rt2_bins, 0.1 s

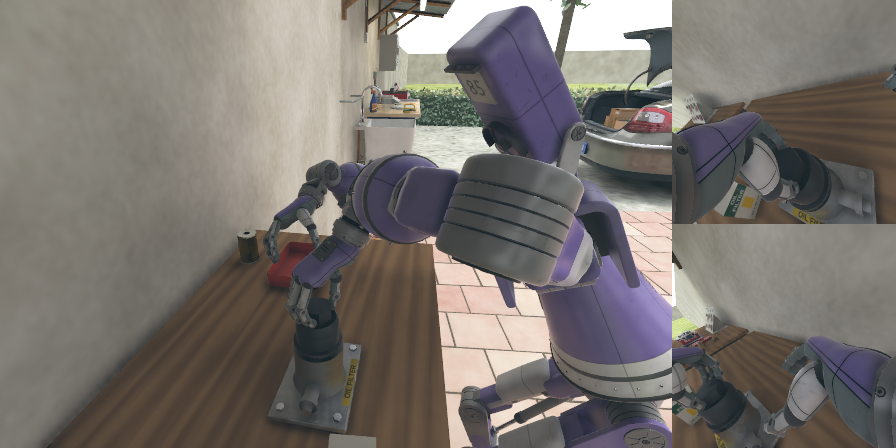R 542 162 1056, -47 60 -65, 79 61 0, 75, tips 15 2 125, 21 92 126, 4 92 125, -12 93 122. L 430 300 1036, 0 0 -100, -60 -80 0, 42, tips 14 -18 124, 21 -74 125, 4 -75 125, -13 -70 122. Base. Camera 211 748 1428, 34 -84 -42, -93 -37 -1

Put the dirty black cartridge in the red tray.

0 128 128 128 128 128 128 56 128 128 128 128 128 128 128 128 128 128 128 128 128 128 129 128 128 145 182 129 128 128 128 128 128 128 128 128 128 128 128 128 128 128
